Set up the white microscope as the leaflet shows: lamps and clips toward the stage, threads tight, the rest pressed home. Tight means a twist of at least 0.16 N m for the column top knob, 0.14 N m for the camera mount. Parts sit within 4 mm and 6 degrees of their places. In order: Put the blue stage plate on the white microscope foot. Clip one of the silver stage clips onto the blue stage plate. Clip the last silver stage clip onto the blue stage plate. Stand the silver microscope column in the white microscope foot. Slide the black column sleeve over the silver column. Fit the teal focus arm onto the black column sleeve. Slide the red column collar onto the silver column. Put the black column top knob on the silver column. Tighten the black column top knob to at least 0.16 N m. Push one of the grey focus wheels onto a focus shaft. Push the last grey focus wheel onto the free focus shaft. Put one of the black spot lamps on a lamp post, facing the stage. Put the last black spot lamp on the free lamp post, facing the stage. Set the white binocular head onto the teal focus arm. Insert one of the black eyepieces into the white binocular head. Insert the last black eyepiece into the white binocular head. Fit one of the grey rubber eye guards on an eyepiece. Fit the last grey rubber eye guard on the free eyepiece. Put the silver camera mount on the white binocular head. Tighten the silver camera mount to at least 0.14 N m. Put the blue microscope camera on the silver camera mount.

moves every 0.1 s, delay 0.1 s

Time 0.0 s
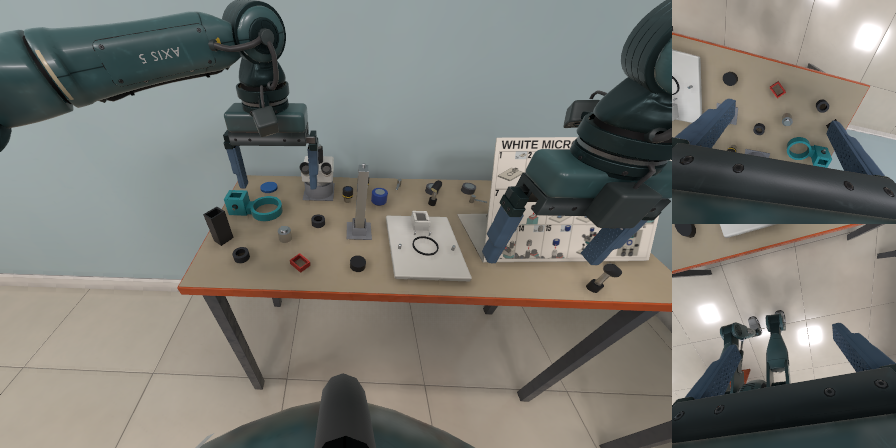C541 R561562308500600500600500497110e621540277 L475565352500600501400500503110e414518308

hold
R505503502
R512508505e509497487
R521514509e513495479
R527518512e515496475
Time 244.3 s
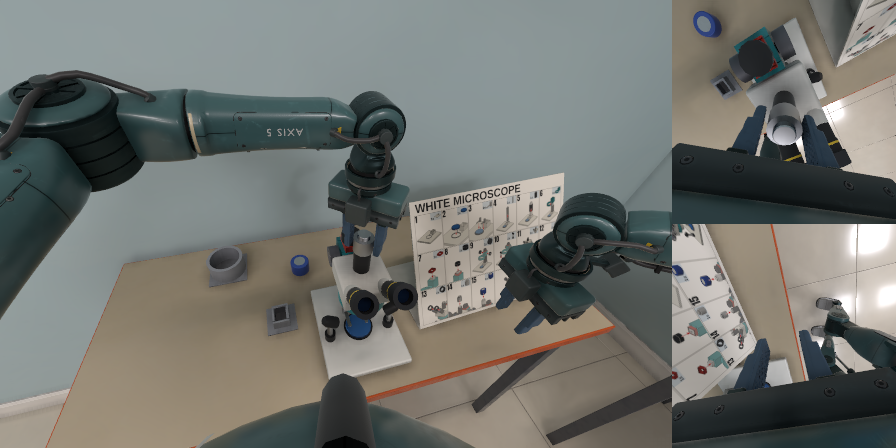C541 R576610314500600500524500403036e628537263 L511586335501600501593500463042e438526315

L500500500500443499500
L500500500500443499500
L500500500500444500500
L500500500500444500500
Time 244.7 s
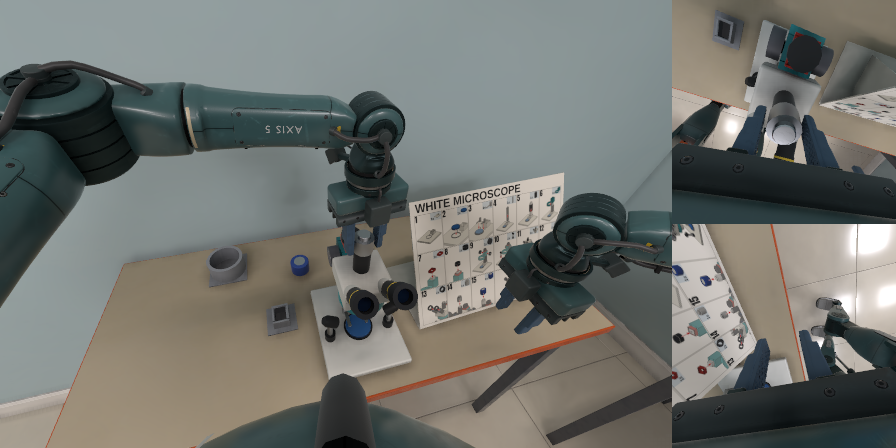C541 R576610314500600500524500403036e628537263 L511586335501600501594499534042e438524314

L500499500500443500500
L500500500500443499500e502490498
L500500500500447499500
L500500500499467500500
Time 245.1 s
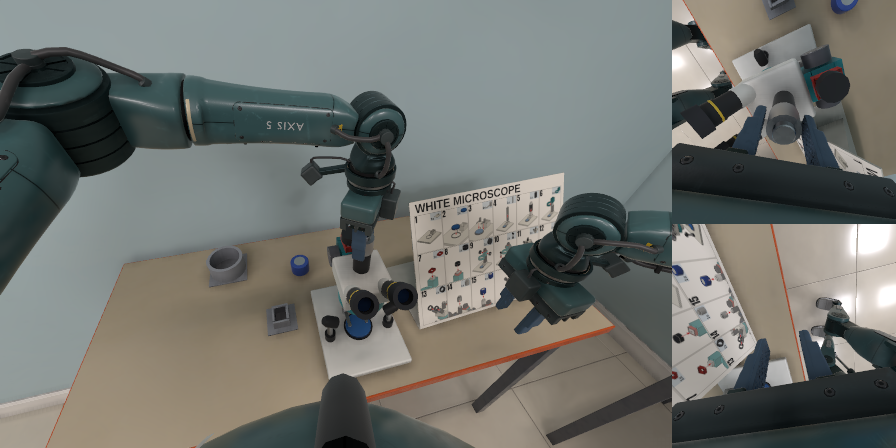C541 R576610314500600500524500403036e628537263 L511586335501600501528499596042e439520313

L500500500499488500500
L500500500500498500500
hold
hold
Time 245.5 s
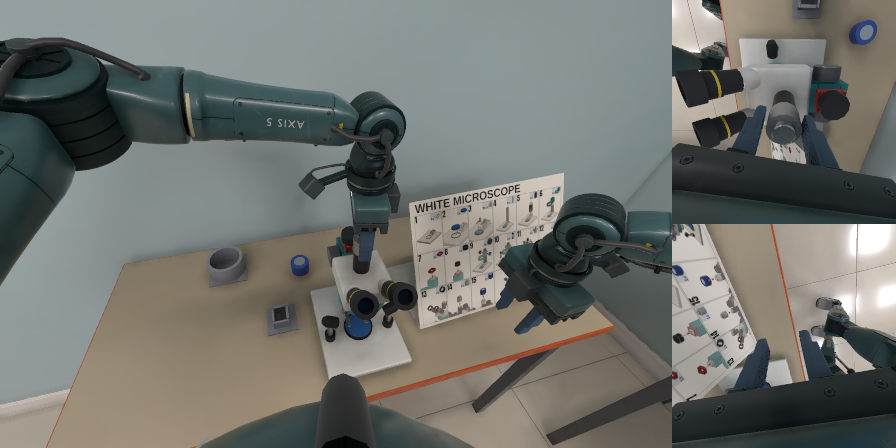C541 R576610314500600500524500403036e628537263 L511586335501600501498499600042e440519313

L500500500500501500488
hold
hold
L500500500500504500500
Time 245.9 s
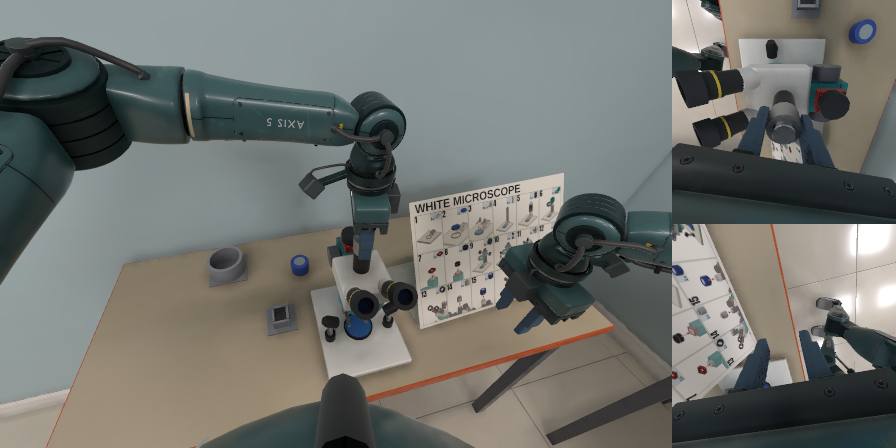C541 R576610314500600500524500403036e628537263 L511586335501600501499499600036e440519313

L500500500500523500500
L500500500500543500493
L500500500500553500504
L500500500500556500500
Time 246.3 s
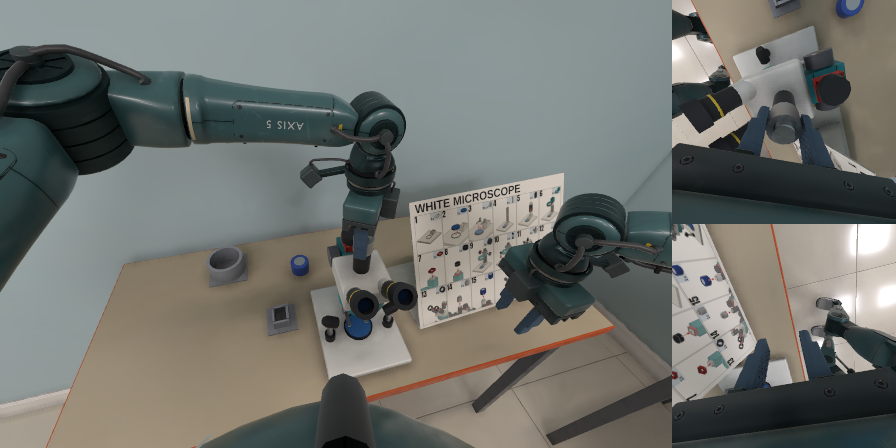C541 R576610314500600500524500403036e628537263 L511586335501600501540499592035e439521314

L500500500500557500500
L500500500500556500500
L500500500501556500500
L500500500501556500500
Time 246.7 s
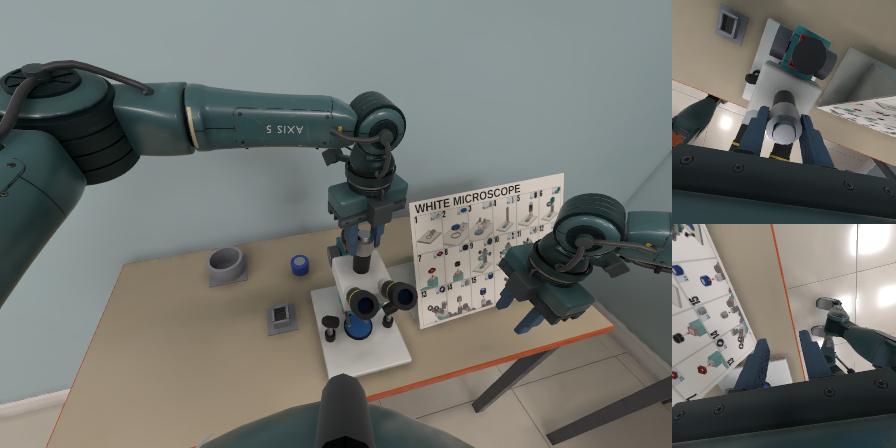C541 R576610314500600500524500403036e628537263 L511586335501600501595499533036e439524314

L500500501500556500500
L500500501500556500500
L500500500500556500500
L500500500500556500500
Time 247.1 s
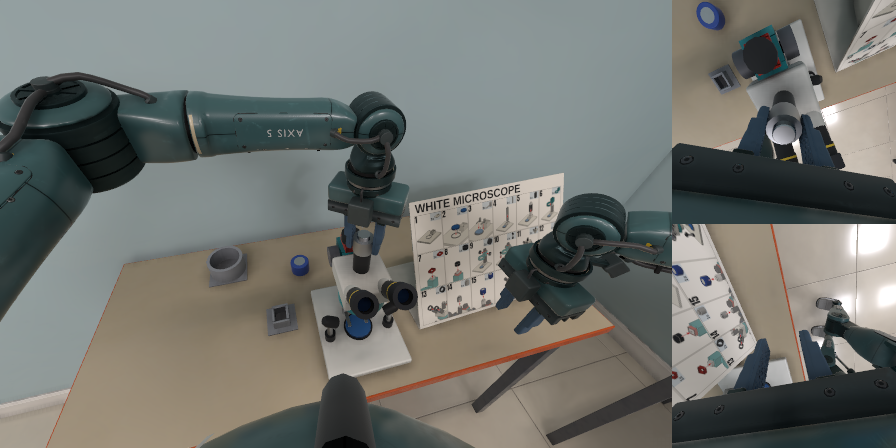C541 R576610314500600500524500403036e628537263 L511586335500600501588500453036e438526315

L500500500500557500500
L500500500500557500500
L500500500500556500500
L500500500500556500500
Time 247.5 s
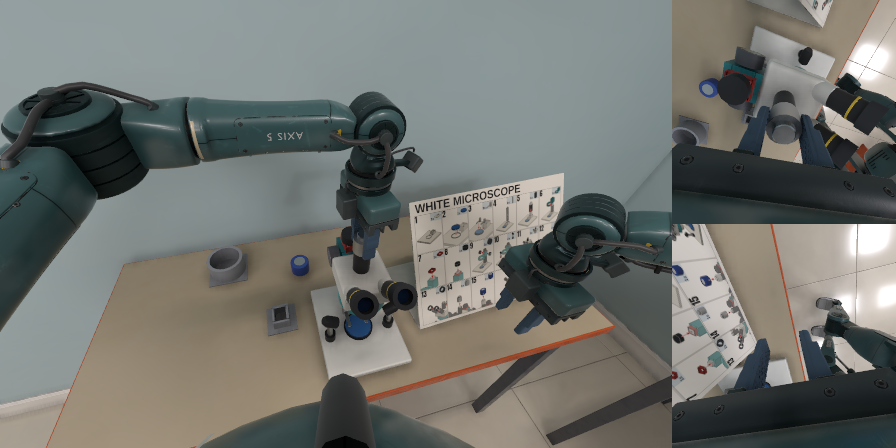C541 R576610314500600500524500403036e628537263 L511586335500600501524501403036e438529315

L500500500500556500500
L500500500500556500500
L500500500500556500500
L500500500500556500500
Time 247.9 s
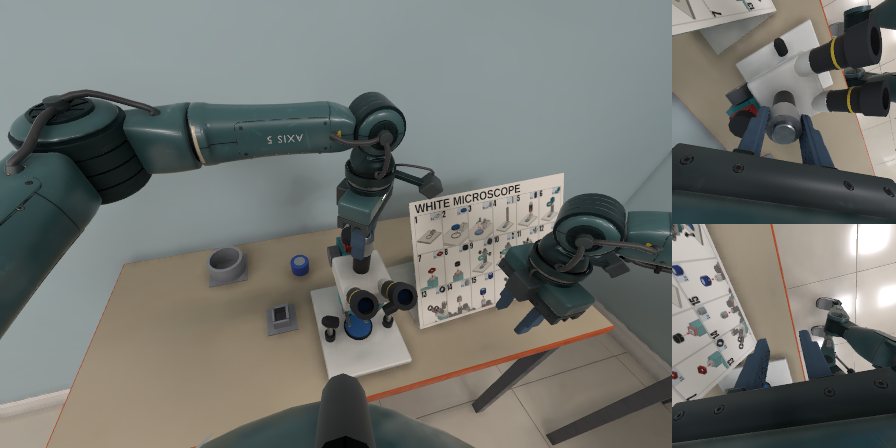C541 R576610314500600500524500403036e628537263 L511586335500600501445501416036e438530315

L500500500500557500500
L500500500500557500500
L500500500500556500500
L500500500500556500500
